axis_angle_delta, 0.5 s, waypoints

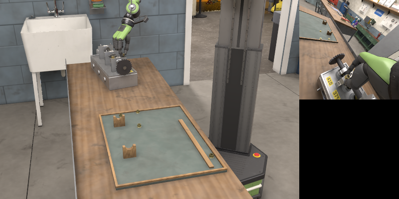R 419 -497 1019, 2 0 -100, 96 -27 2, 8, tips 14 30 124, 18 62 126, 7 45 69, -11 42 62. Base. Camera 1938 241 1562, -84 -33 -43, -36 93 -1

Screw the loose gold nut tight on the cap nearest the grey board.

position: 0.0 0.0 0.1; rotation: 0.58 -0.40 -0.71 0.4; gripper: 0.0; thumb: -0.5 1.3 -0.1; index: 0.5 -1.3 -0.2; middle: 0.0 -0.1 -0.1; ring: 0.0 0.0 -0.1
base: 0.0 0.0 0.0
